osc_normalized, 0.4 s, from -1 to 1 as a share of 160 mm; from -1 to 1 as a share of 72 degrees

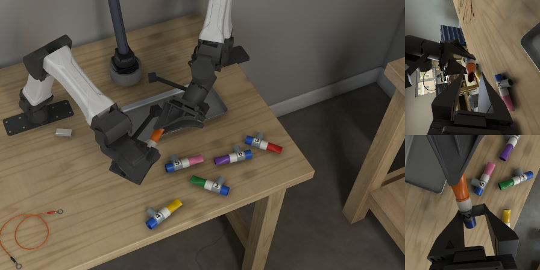R 388 -75 905, -13 42 -90, 84 52 12, 46. L 339 -29 929, 50 -76 -42, -18 38 -90, 35. Camera 1245 -395 2139, -54 30 -78, 44 90 4

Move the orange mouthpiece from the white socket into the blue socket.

[0.000, 0.000, 0.000, 0.000, 0.000, 0.000, -0.09, 0.009, -0.010, 0.007, -0.007, -0.001, 0.003, 0.80]
